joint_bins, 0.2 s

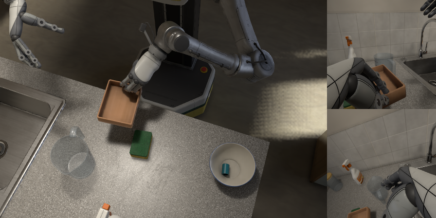R joints 75 55 -25 90 -98 84 -99, 655 -116 363, 1 76 -65, 94 -22 -24, 104, tips 9 -10 133, 25 112 135, 7 113 135, -11 113 131. L joints 48 47 -25 126 -137 77 -103, 587 64 147, 24 -55 -80, -97 -8 -24, 0, tips 17 -41 133, 25 -57 135, 5 -54 134, -11 -52 132. Torso joints 688. Camera 1063 433 1092, -40 -20 -89, -35 93 -5

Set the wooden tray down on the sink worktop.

128 128 128 128 128 128 128 255 128 128 128 128 128 128 128 128 128 128 128 128 130 115 105 125 108 128 118 0 128 128 128 128 128 128 128 128 128 128 128 128 128
